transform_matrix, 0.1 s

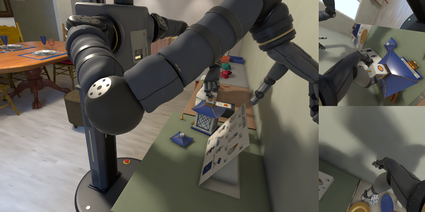R 593 -228 435, 0 0 -100, 100 0 0, 96, tips 15 -12 123, 21 106 124, 4 106 125, -13 107 122, -28 104 102. L 395 294 215, 35 -8 -93, 21 98 -1, 34, tips 15 -23 124, 23 -72 125, 7 -72 125, -10 -42 56, -22 -42 51. Base. Camera 482 -662 607, -33 82 -47, 91 40 6
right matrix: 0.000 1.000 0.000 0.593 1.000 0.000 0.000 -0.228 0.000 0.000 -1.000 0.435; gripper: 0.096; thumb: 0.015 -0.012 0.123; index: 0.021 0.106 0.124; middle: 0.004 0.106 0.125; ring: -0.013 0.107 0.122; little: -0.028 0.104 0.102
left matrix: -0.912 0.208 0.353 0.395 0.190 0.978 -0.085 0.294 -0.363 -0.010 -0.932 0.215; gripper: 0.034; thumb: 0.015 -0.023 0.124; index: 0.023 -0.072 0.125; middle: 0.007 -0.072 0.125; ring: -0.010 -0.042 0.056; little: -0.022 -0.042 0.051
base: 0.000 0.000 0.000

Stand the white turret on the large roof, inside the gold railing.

left matrix: -0.913 0.208 0.352 0.394 0.190 0.978 -0.084 0.294 -0.362 -0.010 -0.932 0.214; gripper: 0.020; thumb: 0.017 -0.050 0.116; index: 0.022 -0.059 0.122; middle: 0.006 -0.059 0.121; ring: -0.011 -0.042 0.056; little: -0.021 -0.041 0.051
